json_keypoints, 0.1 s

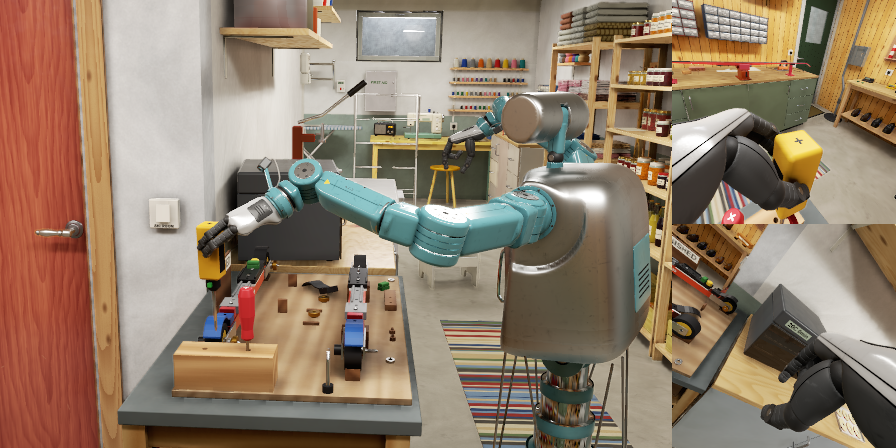R 460 -307 1218, 17 4 -98, 95 26 18, 21, tips 15 22 125, 15 72 126, 6 44 74. L 506 707 1167, 72 18 -67, 24 -97 0, 37, tips 16 -17 125, 24 -70 125, 7 -69 126. Base. Camera -410 1676 1495, 54 -82 -21, -84 -55 1
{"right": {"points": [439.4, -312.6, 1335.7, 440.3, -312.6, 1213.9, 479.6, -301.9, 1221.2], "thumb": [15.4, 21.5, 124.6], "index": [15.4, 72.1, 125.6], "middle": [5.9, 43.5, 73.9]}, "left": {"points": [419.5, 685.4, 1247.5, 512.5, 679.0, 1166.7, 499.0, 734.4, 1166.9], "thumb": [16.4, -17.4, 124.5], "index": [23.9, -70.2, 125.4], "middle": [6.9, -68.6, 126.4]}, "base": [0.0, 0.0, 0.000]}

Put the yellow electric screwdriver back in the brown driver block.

{"right": {"points": [438.9, -313.1, 1335.6, 439.7, -313.0, 1213.8, 479.2, -302.4, 1221.2], "thumb": [15.6, 21.3, 124.6], "index": [15.3, 71.9, 125.6], "middle": [5.7, 43.8, 73.6]}, "left": {"points": [420.3, 700.0, 1242.3, 511.0, 709.1, 1161.5, 497.9, 748.9, 1162.2], "thumb": [18.4, -38.4, 120.5], "index": [22.6, -59.3, 122.6], "middle": [6.1, -59.7, 123.4]}, "base": [0.2, 0.0, 0.000]}
